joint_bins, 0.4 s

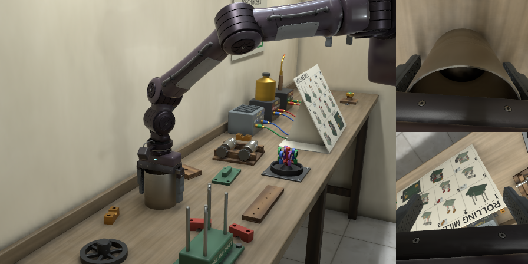R joints 143 40 -127 110 -79 36 150, 449 -212 399, 0 0 -100, 0 100 0, 110. L joints 81 64 -123 63 -50 14 29, 444 550 29, 0 0 -100, 92 40 0, 110. Torso joints 818. Base. Camera -541 1198 554, 75 -59 -28, -62 -79 1

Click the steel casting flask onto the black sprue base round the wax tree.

128 128 128 128 128 128 128 255 129 129 128 130 128 126 128 142 128 128 128 128
